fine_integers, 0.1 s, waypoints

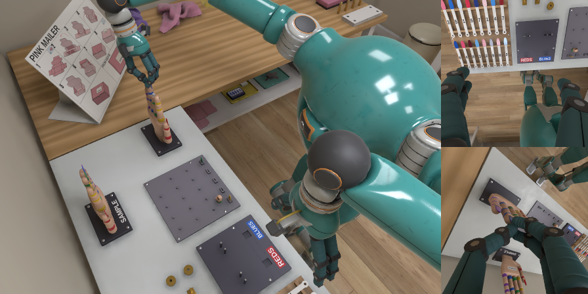R 504 -339 237, -14 22 -97, -67 69 25, 0, tips 0 -4 144, 12 4 146, -12 3 145. L 411 255 302, 0 0 -100, 0 -100 0, 126, tips 0 75 145, 12 -74 147, -12 -74 147. Base. Camera 641 397 851, -28 -55 -79, -90 44 1
50443,-33883,23662,11448,-28458,-3974,0,0,-410,14437,1152,441,14585,-1152,271,14520,41125,25456,30176,-31408,-14,-5,12610,0,7514,14545,1152,-7403,14656,-1151,-7403,14656,0,0,0

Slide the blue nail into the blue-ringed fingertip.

50458,-33862,23371,11447,-28403,-3924,0,0,499,14004,1152,-439,14191,-1152,-399,14162,41182,25424,30179,-31424,-13,0,12610,0,7514,14544,1151,-7403,14656,-1152,-7403,14656,21,-21,-5
